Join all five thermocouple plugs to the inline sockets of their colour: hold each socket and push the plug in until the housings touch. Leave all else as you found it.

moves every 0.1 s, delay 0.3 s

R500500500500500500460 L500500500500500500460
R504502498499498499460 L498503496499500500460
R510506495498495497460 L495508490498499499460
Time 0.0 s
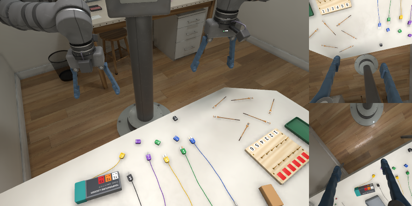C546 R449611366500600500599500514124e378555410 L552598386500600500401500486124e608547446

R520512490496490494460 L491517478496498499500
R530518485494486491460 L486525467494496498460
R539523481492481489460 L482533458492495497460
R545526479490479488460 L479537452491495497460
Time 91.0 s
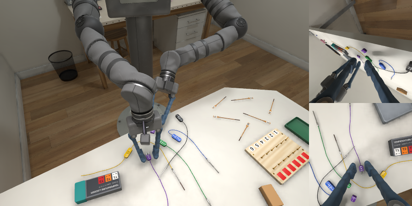C546 R494644322508597475404501473026e442571407 L500639355475552418593537496026e589587445

L497506497490508486500
L498504499
L499502500498502497500
hold
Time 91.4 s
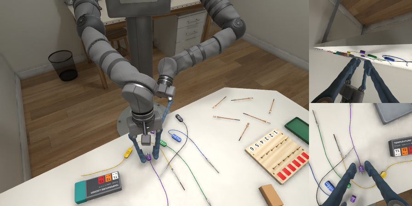C546 R494644322507597475404500472026e443570407 L498642353473542413596505473026e587587443

L500500500
hold
R500502500 L500502500
R500507500 L500507500500499500500
R501512500500499500500 L500512500
R500513500 L500514499
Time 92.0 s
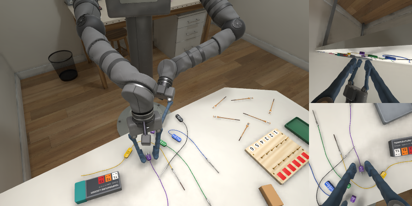C546 R494644322507597475404500472026e443570407 L497642353473541413595500470026e586587443

R501512500 L501512499
R500509500 L501510500
R500507500 L501507501
R500504500
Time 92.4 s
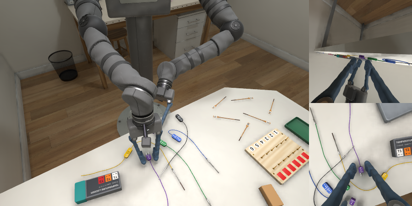C546 R494648322508597476404500471026e445571408 L497646352474541412596500471026e585589443

hold
hold
R500502500500500500490 L500503501501500500490
R500502500500500500490 L500503501501500500490
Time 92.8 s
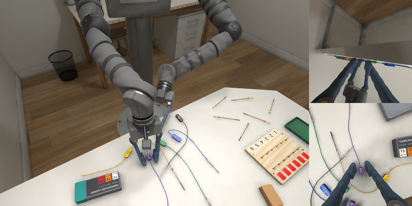C546 R494650322508597475404500471026e447571408 L497648352474540412596500471026e584591444

R500502500500500500490 L500503501501500500490
hold
R500502500500500500475 L500503501501500500490
L500503500501500500492
L500503500501500500492
L500503500500500500492
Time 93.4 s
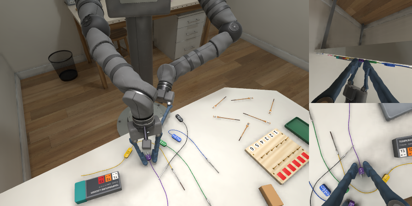C546 R494650322507597475404500471016e447571408 L497648353474540412596500471016e584591444

hold
hold
hold
R499493502500501500500 L499494500501499500500
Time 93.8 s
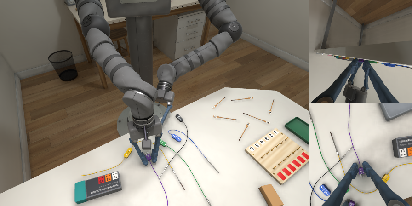C546 R494650322507597475404500471014e447571408 L497648352474540412596500471015e584591444

R497484504500504500500 L497486498501497500500
R491478512499513500500 L490478493500492501500
R486478520499522500500 L483478488499486501500
R484481523499525501500 L480481486498484501500
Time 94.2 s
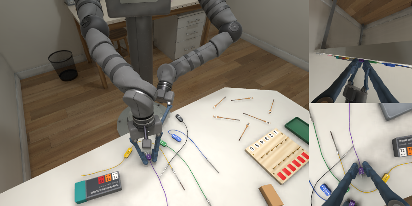C546 R494649322507597475404500472014e446571408 L497647353474541412596500472015e584591444

R485484521499523501500e472506498 L482485487498485500500
R491489516499515501500 L488490486499490500500
R494494511500509500500 L493495486499494500500
R498498506
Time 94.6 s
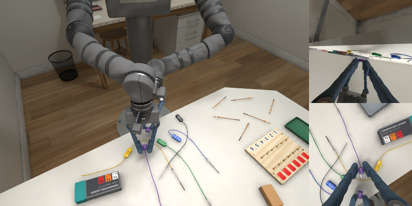C546 R490641329501596472400499495014e432576407 L492640348487539409599501486015e576593441

L500499495
hold
hold
hold
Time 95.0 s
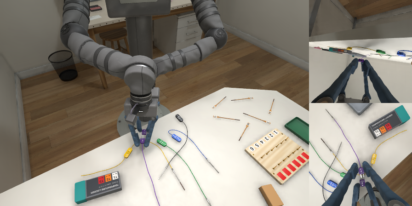C546 R488639332498596472400499507014e427577406 L489638344494539408600501494015e568595438

R501500501500502500500
R501500503500503500500
R501500504500503500500
R501500504
R500501504
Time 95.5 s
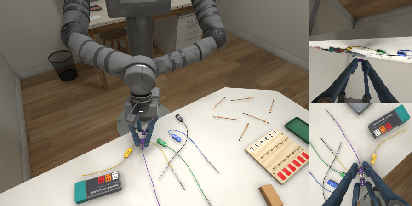C546 R488639332497596472400499507014e427577406 L489638344494538408600501494015e568595438

R500501504
R500501504
R501500505
hold
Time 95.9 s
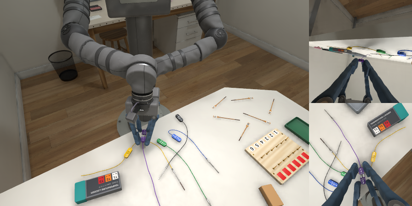C546 R488639334497596472400499510014e427578407 L489638344494538408600501494015e568595438

hold
hold
R501501498
R501501495
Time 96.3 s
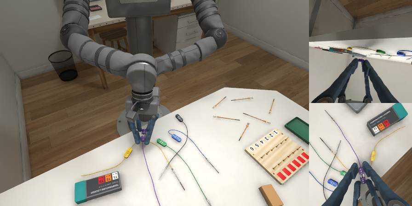C546 R488639335496596471401499510014e426578407 L489638345494539408600501493015e568595438

R500501495
hold
hold
R500500501
